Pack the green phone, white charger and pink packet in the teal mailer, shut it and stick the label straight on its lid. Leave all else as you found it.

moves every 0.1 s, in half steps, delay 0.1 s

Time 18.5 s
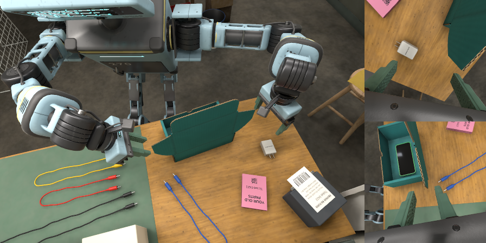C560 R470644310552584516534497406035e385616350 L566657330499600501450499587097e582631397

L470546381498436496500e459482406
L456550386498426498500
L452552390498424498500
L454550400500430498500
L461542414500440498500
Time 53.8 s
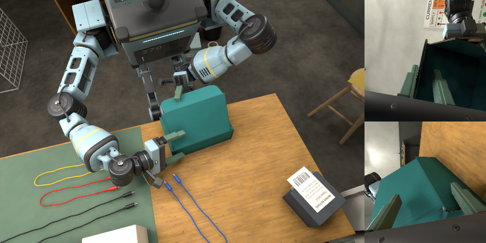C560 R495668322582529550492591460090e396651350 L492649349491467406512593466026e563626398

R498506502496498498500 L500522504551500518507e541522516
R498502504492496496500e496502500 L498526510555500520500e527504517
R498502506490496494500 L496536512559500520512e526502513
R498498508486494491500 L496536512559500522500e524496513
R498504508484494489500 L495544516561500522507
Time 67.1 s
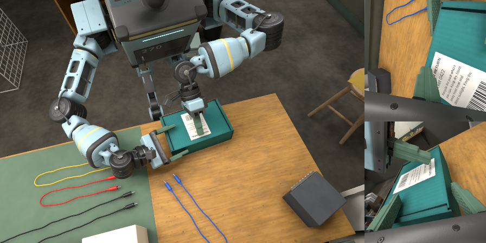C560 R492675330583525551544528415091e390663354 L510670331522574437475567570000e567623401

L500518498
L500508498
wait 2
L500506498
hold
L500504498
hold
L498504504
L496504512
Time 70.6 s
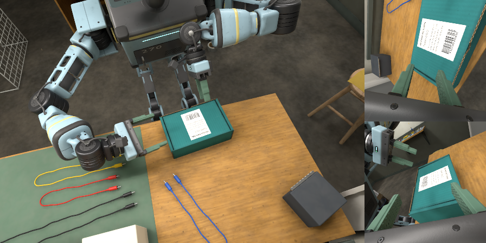C560 R473652331582528550543525414090e374652357 L520653360521575437476566571055e583616414

R468470503 L568456511
R486488501 L546470508
R496496500 L528482503
L512494500
L504498500
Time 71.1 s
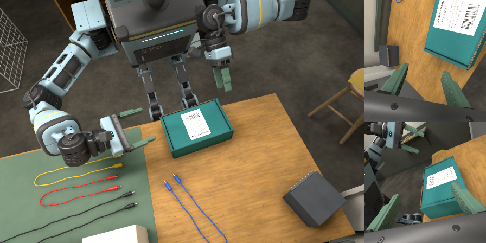C560 R468648331582528550544525414090e371651358 L531646361521575437476566571060e591615424

hold
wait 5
L500500502
hold
L500500500
hold
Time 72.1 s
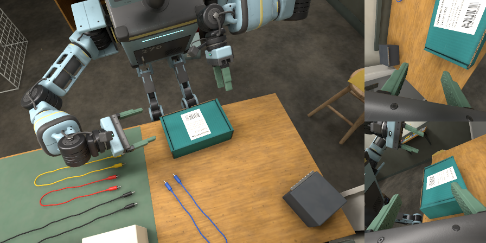C560 R468648331582528550544525414090e371651358 L531646362521575437476566571060e591615424

hold
hold
hold
hold
hold
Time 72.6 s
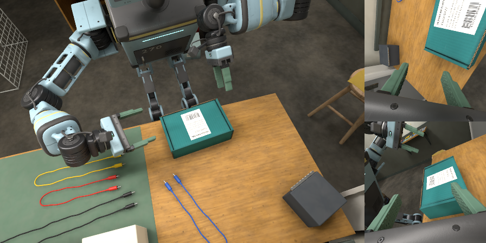C560 R468648331582528550544525414090e371651358 L531646362521575437476566571060e591615424

hold
hold
hold
hold
hold
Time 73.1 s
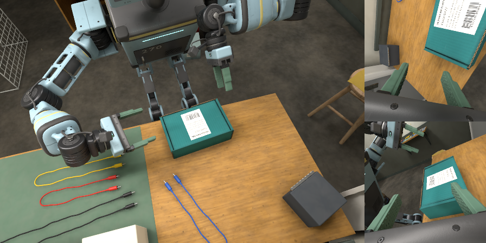C560 R468648331582528550544525414090e371651358 L531646362521575437476566571060e591615424

done
